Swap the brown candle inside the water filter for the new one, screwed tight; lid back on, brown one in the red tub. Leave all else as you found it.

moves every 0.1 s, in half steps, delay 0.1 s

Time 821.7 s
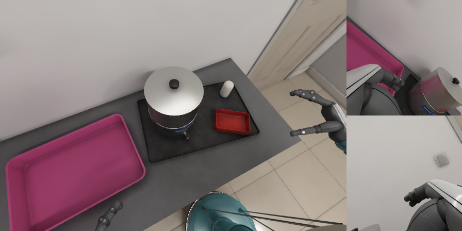C563 R589597302404521520511463592096t515488623i521606624m504606625e680597217 L477602235567525570573464442096t515512623i521394624m504394625e516592138

hold
B502504500
B509513501
B517525503
B524536504
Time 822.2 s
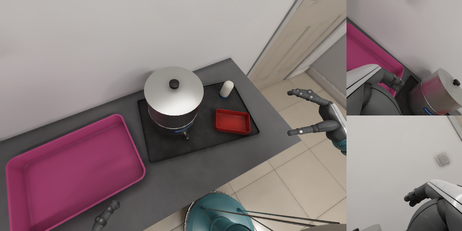C563 R586597303404521520511463592096t515488623i521606624m504606625e678597218 L474602236567525570573464442096t515512623i521394624m504394625e513592139

B529544504
B532548504
B532548504
B530544504
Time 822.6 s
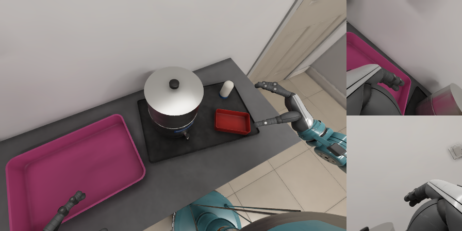C563 R561597310404521518510463592096t515488623i521606624m504606625e656597225 L450602241566525571574464443096t515512623i521394624m504394625e493592144

B525537504
B518527503
B510515501
hold
